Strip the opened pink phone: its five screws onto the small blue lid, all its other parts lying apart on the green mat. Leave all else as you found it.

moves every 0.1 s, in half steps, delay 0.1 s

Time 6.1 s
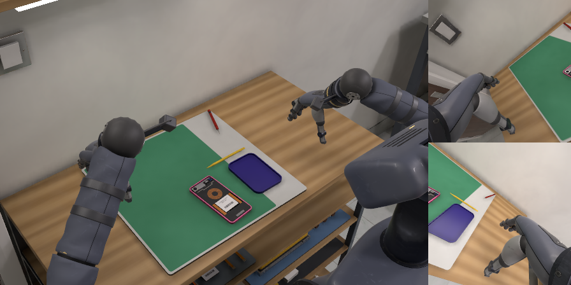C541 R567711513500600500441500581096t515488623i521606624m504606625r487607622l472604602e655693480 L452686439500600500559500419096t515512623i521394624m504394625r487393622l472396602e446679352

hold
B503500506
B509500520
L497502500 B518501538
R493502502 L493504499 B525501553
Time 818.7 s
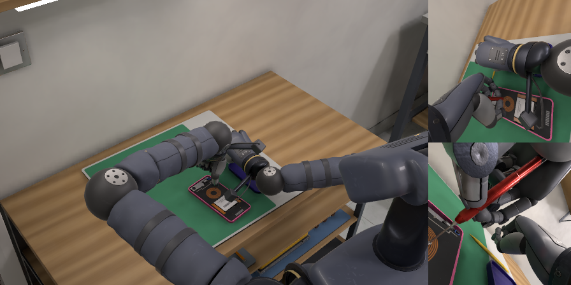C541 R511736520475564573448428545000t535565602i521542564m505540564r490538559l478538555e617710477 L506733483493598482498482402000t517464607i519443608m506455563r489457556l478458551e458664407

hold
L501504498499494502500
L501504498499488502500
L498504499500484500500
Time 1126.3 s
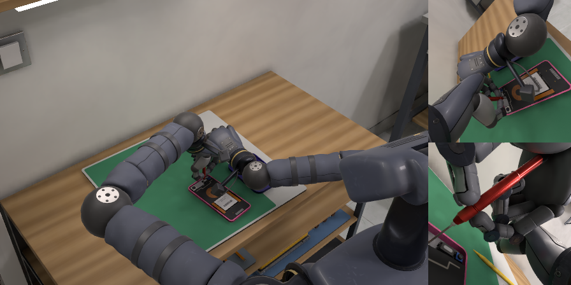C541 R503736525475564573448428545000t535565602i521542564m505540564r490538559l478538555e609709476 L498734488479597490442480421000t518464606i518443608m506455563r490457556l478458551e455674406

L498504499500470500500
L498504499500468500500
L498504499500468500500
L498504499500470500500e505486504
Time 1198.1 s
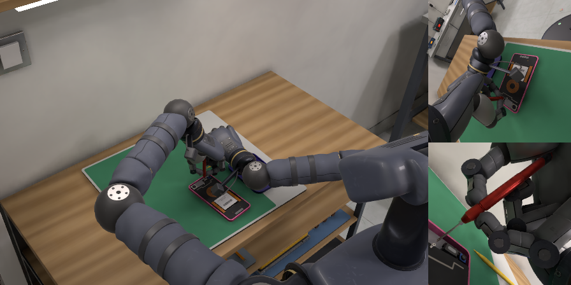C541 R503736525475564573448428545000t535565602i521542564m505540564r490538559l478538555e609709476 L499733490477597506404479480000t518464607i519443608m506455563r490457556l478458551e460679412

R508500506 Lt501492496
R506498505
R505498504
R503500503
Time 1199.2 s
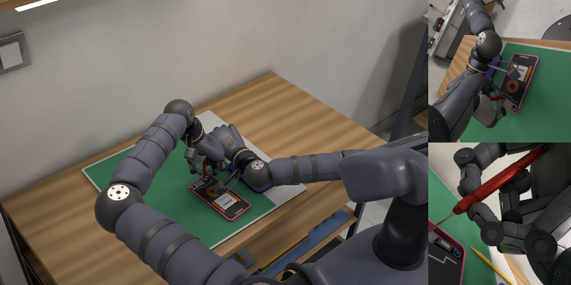C541 R505736526475564573448428545000t535565602i521542564m505540564r490538559l478538555e610709476 L499733490477597506404479480000t518464607i519443608m506455563r490457556l478458551e460679412

L499502502502496501500
L500504500500494500500
L500502500500494500500
L500502500500496500500
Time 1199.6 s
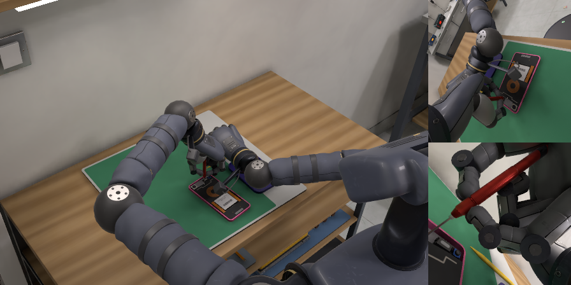C541 R505736526475564573448428545000t535565602i521542564m505540564r490538559l478538555e610709476 L499734490477597505405478476000t518464607i519443608m506455563r490457556l478458551e460679412

L500502500500496500500
L500502500500494500500
hold
L500502500500498500500
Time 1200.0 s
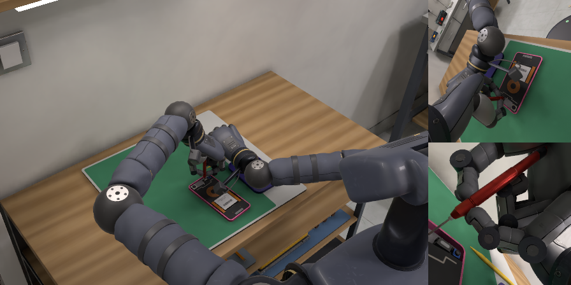C541 R505736526475564573448428545000t535565602i521542564m505540564r490538559l478538555e610709476 L499734490476597505406478473000t518464607i519443608m506455563r490457556l478458551e459679411

L500502500500498500500
hold
hold
hold
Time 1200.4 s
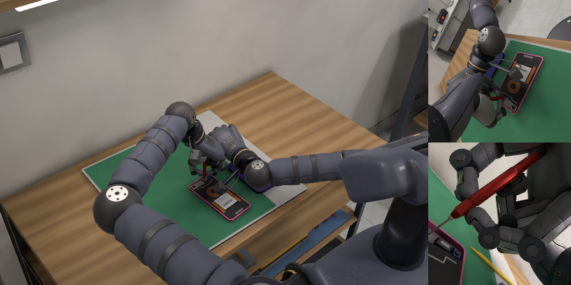C541 R505736526475564573448428545000t535565602i521542564m505540564r490538559l478538555e610709476 L499734490476597504407478472000t518464607i519443608m506455563r490457556l478458551e459679411

L500504500500496500500
L500504500500490500500
L498504499500484500500e495488493
L498506499500480500500
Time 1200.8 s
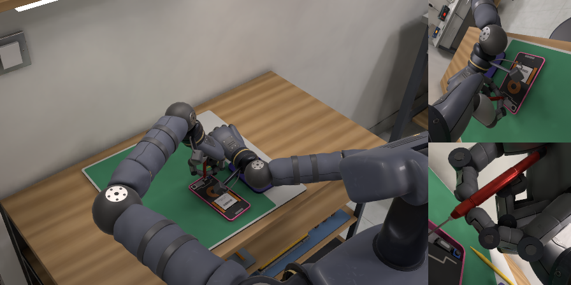C541 R505736526475564573448428545000t535565602i521542564m505540564r490538559l478538555e610709476 L499734490476597503408478467000t518464607i519443608m506455563r490457556l478458551e459678411

L498506499500474500500
L498506499500470500500
L498506499500470500500
L498506499500470500500
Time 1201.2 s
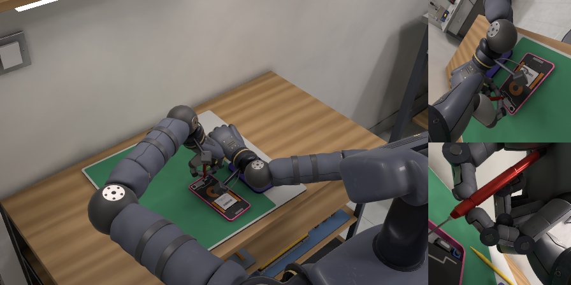C541 R505736526475564573448428545000t535565602i521542564m505540564r490538559l478538555e610709476 L498734490476597499416479450000t518464607i519443608m506455563r490457556l478458551e458676409

L498506499499468502500
L498506499499468502500
L498506499500468500500
L498506499500468500500
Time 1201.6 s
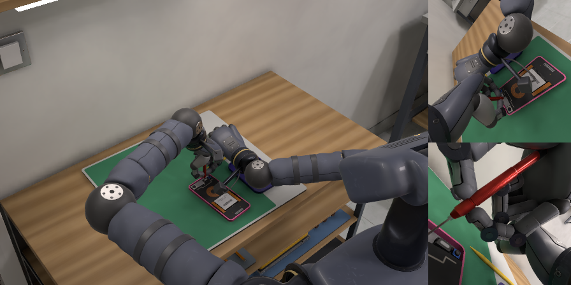C541 R505736526475564573448428545000t535565602i521542564m505540564r490538559l478538555e610709476 L498734490477597493430478432000t518464607i519443608m506455563r490457556l478458551e457674408

L498506499500468500500
L498506499500470500500e500484497
L498506499498470499500
R500500500 L498506499497468500500
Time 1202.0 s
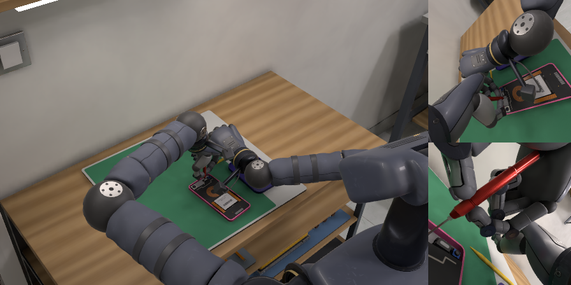C541 R505736526475564573448428545000t535565602i521542564m505540564r490538559l478538555e610709476 L498734489479597488448479417000t518464607i519443608m506455563r490457556l478458551e456671407

L498506499499468502500
L498506499500468500500
L498506499500468500500
L498506499499470502500
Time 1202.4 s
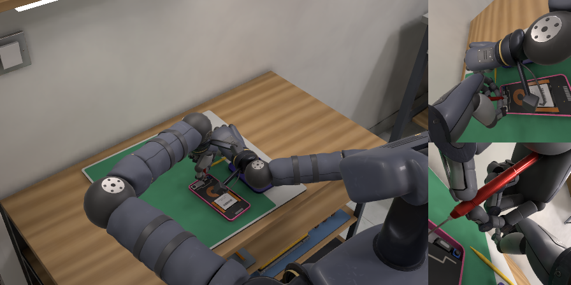C541 R505736526475564573448428545000t535565602i521542564m505540564r490538559l478538555e610709476 L498734489483597483469479407000t518464607i519443608m506455563r490457556l478458551e457669407

L500506497499476502500
L501506498500484500500
L498506499500492500500
hold
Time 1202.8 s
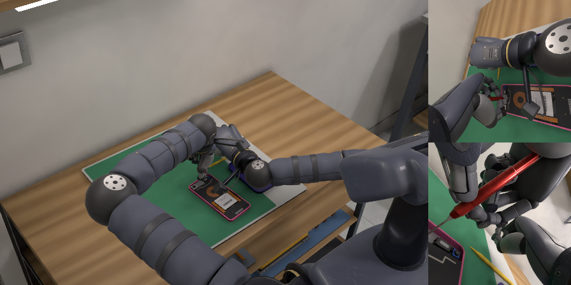C541 R505736526475564573448428545000t535565602i521542564m505540564r490538559l478538555e610709476 L498734489486597481484479404000t518464607i519443608m506455563r490457556l478458551e458668408

hold
L500506500499494502500
L500506500499490502500
L500506497500486500500e505490504
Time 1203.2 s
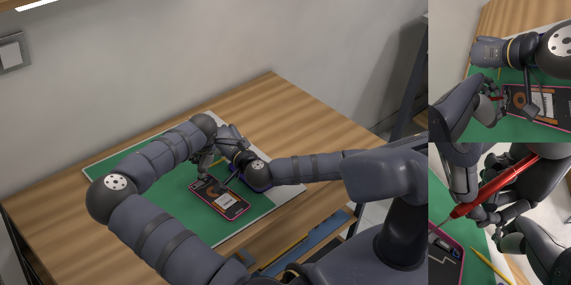C541 R505736526475564573448428545000t535565602i521542564m505540564r490538559l478538555e610709476 L498734489486597480487479403000t518464607i519443608m506455563r490457556l478458551e458668408

L498506499500480500500
L498506499498474499500
L500506497497472500500
L501506498499470502500
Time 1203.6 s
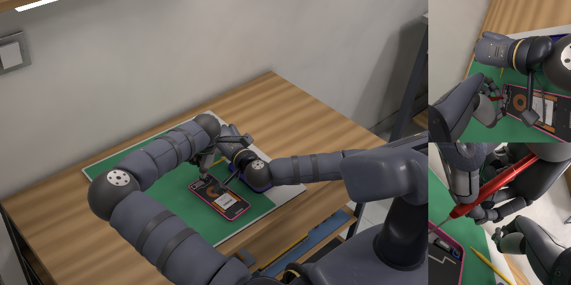C541 R505736526475564573448428545000t535565602i521542564m505540564r490538559l478538555e610708476 L498734488490597478505478403000t518464607i519443608m506455563r490457556l478458551e459666409

L501506498500470500500
L500506497500470500500
L500506497499470502500
L501506498499470502500
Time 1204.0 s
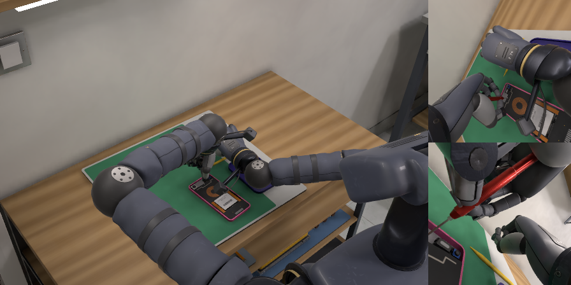C541 R505736526475564573448428545000t535565602i521542564m505540564r490538559l478538555e610708476 L498734488495597477524479405000t518464607i519443608m506455563r490457556l478458551e461666411

L501506498498468499500
L500506497498468499500e514496514
L501506498499470502500
L501506498499470502500
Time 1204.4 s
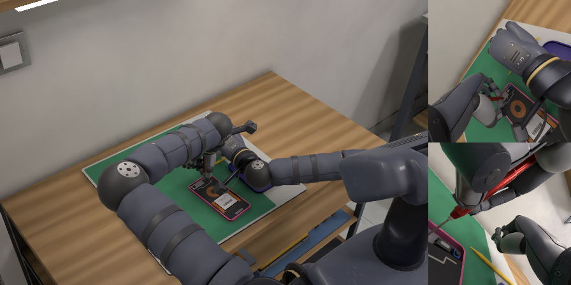C541 R505736526475564573448428545000t535565602i521542564m505540564r490538559l478538555e610709476 L498734488501597476545478414000t518464607i519443608m506455563r490457556l478458551e463665413

L501506498500470500500
L501506498498470499500
L501506498498470499500
L501506498499468502500
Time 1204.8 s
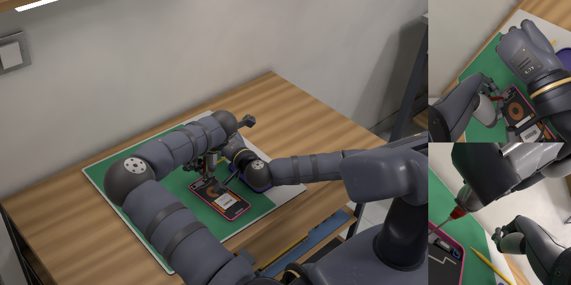C541 R505736526475564573448428545000t535565602i521542564m505540564r490538559l478538555e610709476 L499734488506597477563478426000t518464607i519443608m506455563r490457556l478458551e465664415

L501506498499470502500e517494514
L501506498498470499500
L501506498498468499500
L501506498500470500500
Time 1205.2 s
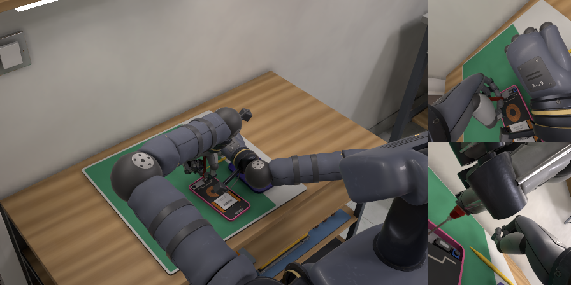C541 R505736526475564573448428545000t535565602i521542564m505540564r490538559l478538555e610709476 L499734488511597479579478442000t518464607i519443608m506455563r490457556l478458551e468664418

L501506498499470502500
L501506498497470500500
L501506498498470499500
L501506498500470500500
